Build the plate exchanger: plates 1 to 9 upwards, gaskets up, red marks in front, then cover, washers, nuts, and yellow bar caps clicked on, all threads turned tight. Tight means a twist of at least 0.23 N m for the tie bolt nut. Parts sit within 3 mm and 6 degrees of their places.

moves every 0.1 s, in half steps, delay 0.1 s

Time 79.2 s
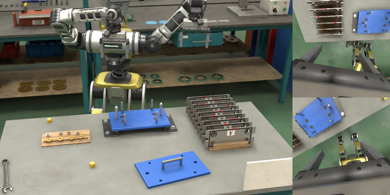C528 R464682698500600500401500511110e396641720 L558666692500600500401500511110e563633761

hold
R500494500 L500494500
R500482500e500482500 L500482500e500482500
R500468500e500466500 L500468500e502466501
R500466500e498464499 L500466500e502464501
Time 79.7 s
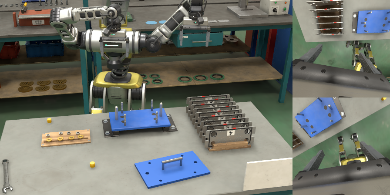C528 R464679698500600500401500511110e396639720 L558663692500600500401500511110e563631760

R500480500e498478499 L500480500e502476501
hold
hold
hold
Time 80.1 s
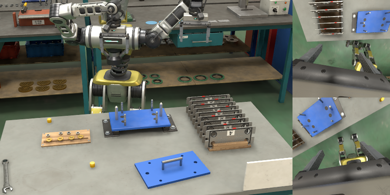C528 R464676698500600500401500511110e396634719 L558660692500600500401500511110e563626761

L500498500
hold
B500500499
B500500494
B500500487
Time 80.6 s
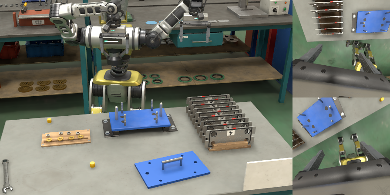C528 R463676698500600500401500512110e396634720 L558660691500600500401500512110e563626760

B500500479
R498500499 L498500499 B500500471
B500500464
B500500457
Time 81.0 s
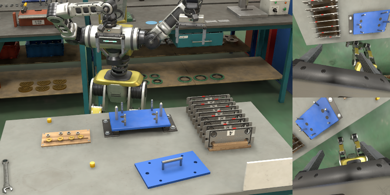C528 R456676698500600500402500520110e391634725 L550660684500600500402500519110e560626752

B500500451
L498500499 B500500444
B500500439
R497500501 B500500434
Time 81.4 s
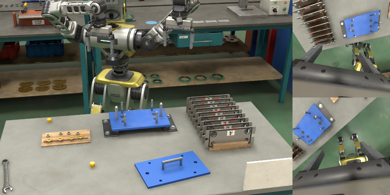C528 R445676699500600500406500533110e384634733 L535660672500600500406500533110e556626740

B500500430
B500500425
L498498499 B500500422
B500500419
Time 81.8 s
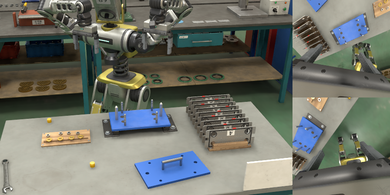C528 R424676705500600500416500555110e373634755 L505660657500600500416500555110e541626716

B500500417
B500500415
B500500415
B500500415
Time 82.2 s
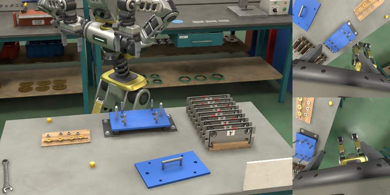C528 R408676715500600500430500572110e370634771 L477659649500600500430500572110e527626702

B500500415
B500500416
B500500419
B500500422
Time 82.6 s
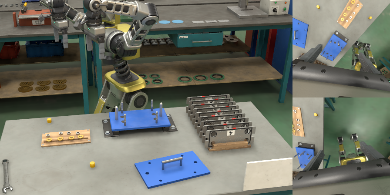C528 R391676731500600500453500588110e370634799 L438659650500600500453500588110e498626685

B500500425
B500500429
B500500433
B500500438
